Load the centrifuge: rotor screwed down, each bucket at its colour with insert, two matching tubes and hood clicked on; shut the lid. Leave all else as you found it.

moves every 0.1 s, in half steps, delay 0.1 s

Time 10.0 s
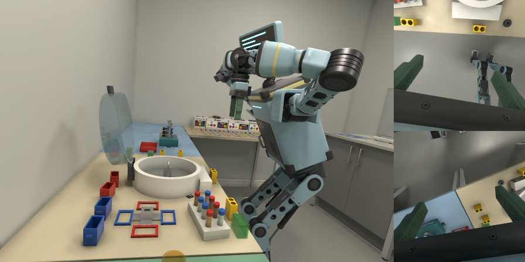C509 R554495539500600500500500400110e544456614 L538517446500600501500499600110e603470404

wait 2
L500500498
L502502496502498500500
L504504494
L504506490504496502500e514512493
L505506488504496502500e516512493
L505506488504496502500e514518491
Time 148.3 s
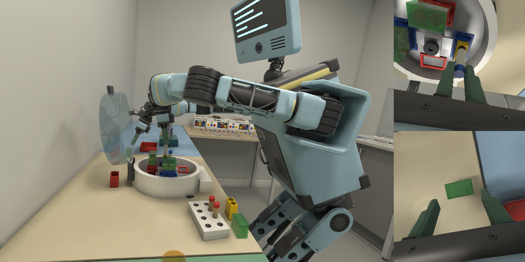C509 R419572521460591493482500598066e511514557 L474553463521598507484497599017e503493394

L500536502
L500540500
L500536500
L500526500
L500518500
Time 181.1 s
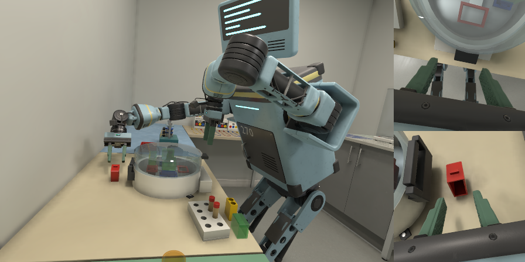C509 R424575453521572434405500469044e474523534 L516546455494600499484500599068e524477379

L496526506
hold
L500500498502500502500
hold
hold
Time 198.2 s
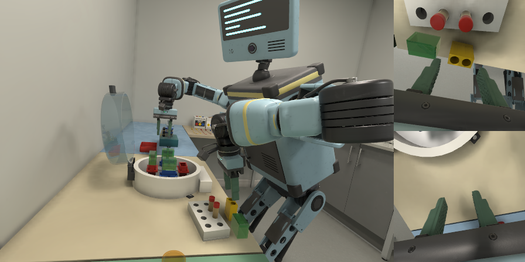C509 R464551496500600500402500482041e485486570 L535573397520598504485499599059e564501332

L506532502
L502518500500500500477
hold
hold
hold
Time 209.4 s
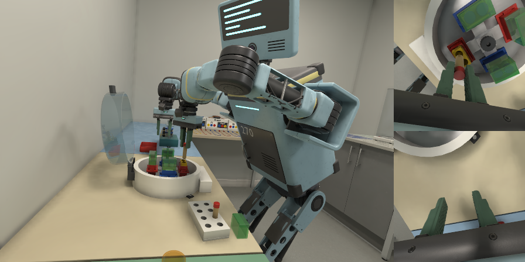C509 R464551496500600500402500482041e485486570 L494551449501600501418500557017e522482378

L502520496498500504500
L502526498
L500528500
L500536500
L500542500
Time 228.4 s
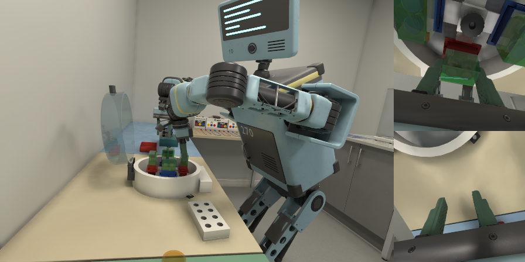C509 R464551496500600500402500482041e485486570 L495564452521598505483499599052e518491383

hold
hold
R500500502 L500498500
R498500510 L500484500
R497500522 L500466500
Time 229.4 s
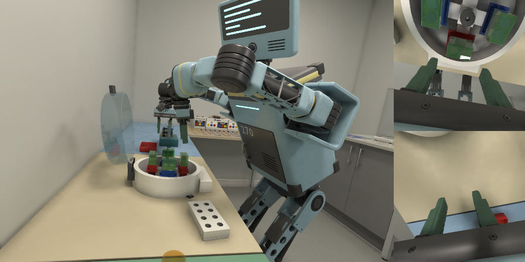C509 R463551508500600500402500482041e490488578 L492543451516599504483499599068e521481382

R498500504 L401424483490500549500e517446513
L389426479491500556500e517450513
L385426479491498556500e519454513
L385422479491498556500
L385422481491500558500
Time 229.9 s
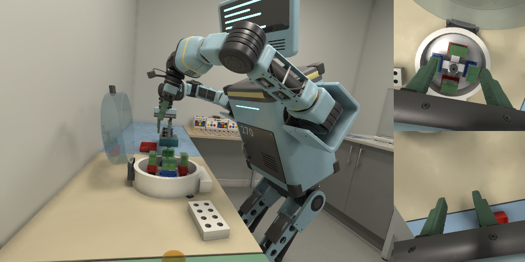C509 R462551509500600500402500482041e491489580 L464522446470595496483499599068e526467385

L387420479489500559500
L389420479489498559500e507478520
L397424483491500554500e505484520
L411434486492500546500e501492518
L437454489495500532500
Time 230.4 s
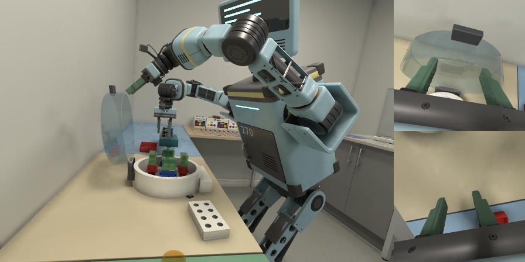C509 R462551509500600500402500482041e491489580 L433500441425566488483499599068e527461391

L462470492497500522500
L482490497
L494498500498500504500
hold
hold
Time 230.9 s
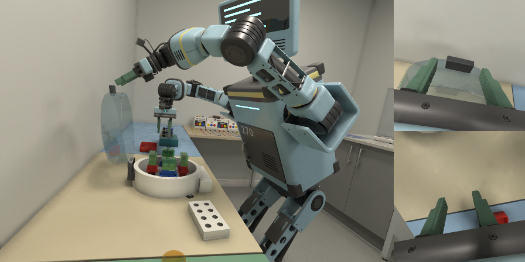C509 R462551509500600500402500482041e491489580 L428496440419557487483499599068e527461393

L488512497
L476524495
L466532496
L462530494
L472522495
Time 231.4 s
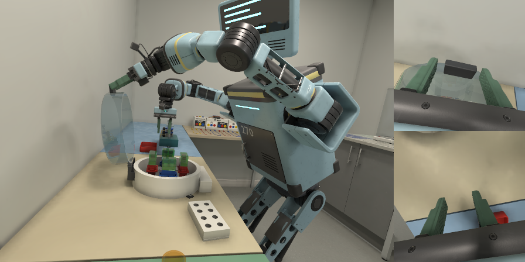C509 R462551509500600500402500482041e491489580 L422502439419558487483499599068e523466395

L484512497500500500476
hold
hold
hold
L504500498
L516498499502500496493
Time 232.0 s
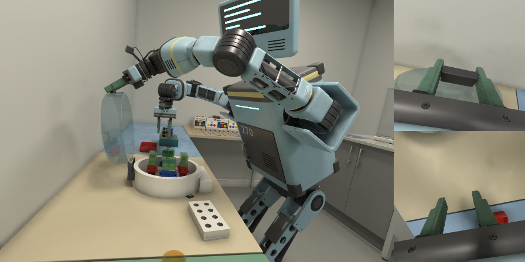C509 R462551509500600500402500482041e491489580 L419503439419558487483499599050e522468396

L536494504502500492500e514478489
L571488511503498486500e525462481
L599486515505498480500e533456470
L619492519507498474504e534458466
L631500522507498470500e535462468
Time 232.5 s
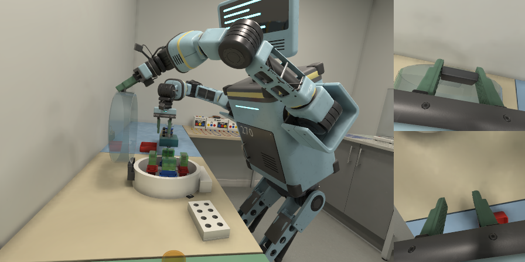C509 R462551509500600500402500482041e491489580 L434501442424564488483500599050e529459390

L637514522508498466500e526478467
L635524522506498466500e513498467
L629536522507500468500e507506470
L623544522507500470500e507502478
L619556521507500470500e505502484
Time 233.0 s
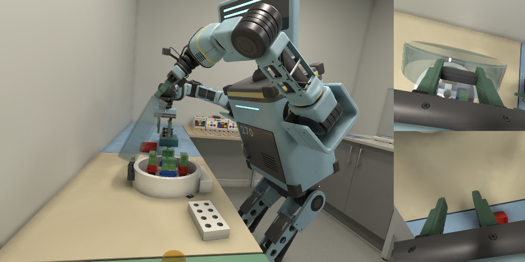C509 R462551509500600500402500482041e491489580 L468506447443582491483499599050e533457382

L615564521507498470500e499508488
L609574519505500468500e490518494
L603586519507502468500e484526495
L593596518509500468500
L585604516507500468500
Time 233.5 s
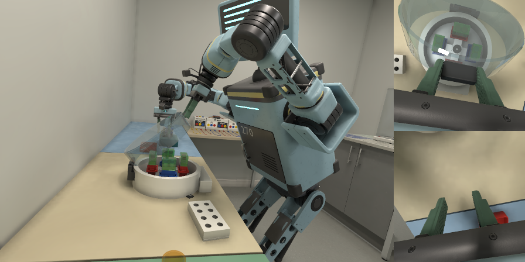C509 R462551509500600500402500482041e491489580 L497526452464593494483500599050e531461380

L573610515505500470500
L561614513507500472500e466562504
L547608510505500472500e468562509
L534596508507500476500
L520570505503500484500
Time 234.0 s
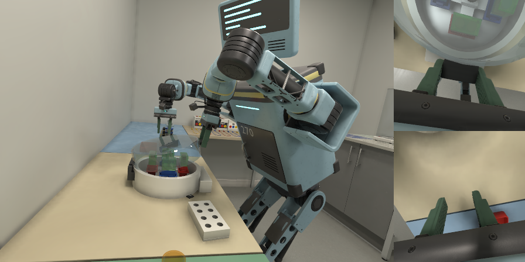C509 R462551509500600500402500482041e491489580 L513554455488599498483500599050e522477382

L510546504502500490500
L506530504502500494500
L504526502502500494500
L504524502502500494500
L504522502
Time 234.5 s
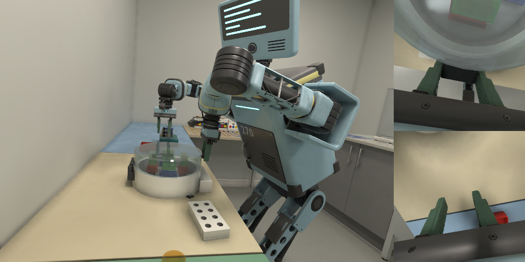C509 R462551509500600500402500482041e491489580 L516564455495600500483499599050e520483383

hold
L502512502
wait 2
L502504502
L500500502502500496518
L500498502
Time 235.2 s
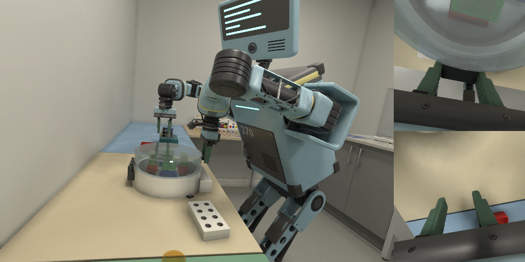C509 R462551509500600500402500482041e491489580 L516565456496600500483500599051e520484383

hold
L500498500500500500500
L500496500
L498484500
L500464500
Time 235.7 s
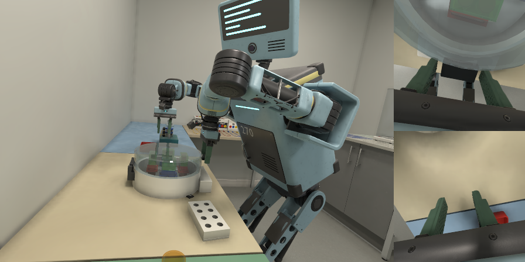C509 R462551509500600500402500482041e491489580 L516563456497600500483499599068e520483383

L500430498e517456487
L500404492e525444485
L497406470e534452460
L493426440500500498500e541472436
L490460406e550494412
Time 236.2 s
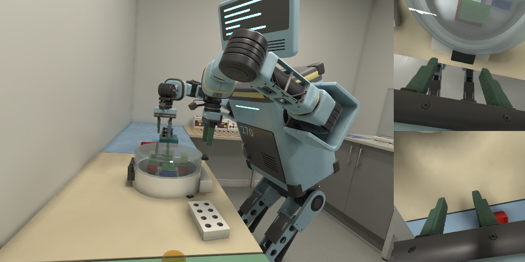C509 R462551509500600500402500482041e491489580 L515544451496600500483499599068e525473378

L485486383500500496500e559512397
L484498371e569522395
L484500371500500496500e576522404
L486500378
L487500390500500498500
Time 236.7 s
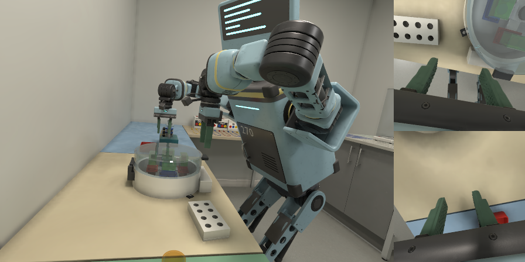C509 R462551509500600500402500482041e491489580 L511540419499600501483499599068e543476352

L490500416
L494500448
L497500476
hold
hold
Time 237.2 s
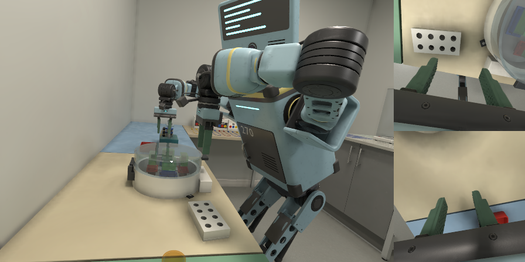C509 R462551509500600500402500482041e491489580 L509540404500600501483499599068e555481340

hold
hold
hold
hold
hold
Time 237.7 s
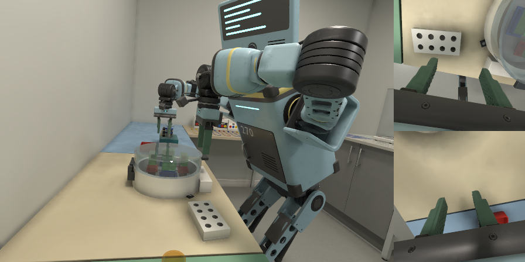C509 R462551509500600500402500482041e491489580 L509540404500600501483499599068e555481341

hold
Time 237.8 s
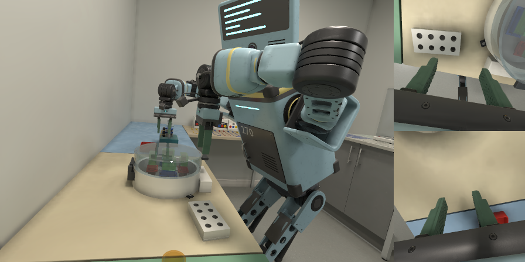C509 R462551509500600500402500482041e491489580 L509540404500600501483499599068e555481341

hold
hold
hold
hold
hold
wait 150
done
